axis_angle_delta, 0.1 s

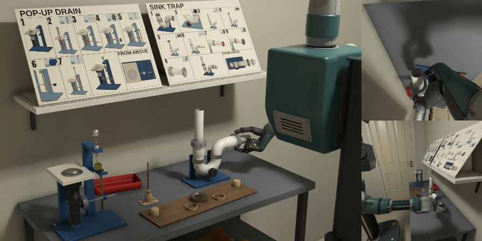R 605 -322 132, 66 75 -3, -5 1 -100, 32, tips 16 15 124, 15 79 125, 7 45 63, -11 43 56, -22 42 51. Base. Camera -657 998 757, 74 -61 -29, -64 -77 0

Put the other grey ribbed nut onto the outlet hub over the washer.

position: 0.1 0.3 0.0; rotation: 0.32 0.66 0.68 0.7; gripper: 1.7; thumb: 0.2 1.6 -0.2; index: 0.1 -1.5 -0.2; middle: 0.0 0.0 0.0; ring: 0.0 0.0 0.0; little: 0.1 0.0 0.0
base: 0.0 0.0 0.0
